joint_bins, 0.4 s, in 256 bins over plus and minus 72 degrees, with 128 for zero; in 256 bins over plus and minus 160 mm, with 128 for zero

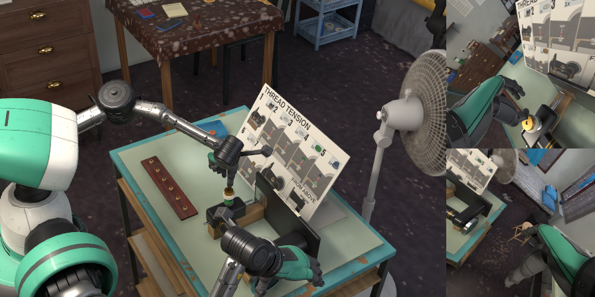R joints 15 82 37 111 86 -98 16, 407 -436 350, 0 0 -100, 100 0 0, 96, tips 15 -12 123, 21 106 124, 4 106 125, -13 107 122, -28 104 102. L joints 114 5 -107 71 83 -105 128, 561 32 176, 0 -1 -100, -38 -92 1, 29, tips 16 -27 124, 23 -71 125, 6 -71 125, -10 -40 66, -21 -39 59. Torso joints 237. Base. Camera -6 -906 1222, 38 66 -65, 87 -50 0

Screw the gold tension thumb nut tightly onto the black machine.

128 128 128 128 128 128 128 255 128 128 128 128 128 128 128 128 128 128 128 128 128 128 128 127 122 129 122 128 127 128 91 129 131 129 128 128 128 128 128 128 128 128 128 128 128 128 128 128 128 128
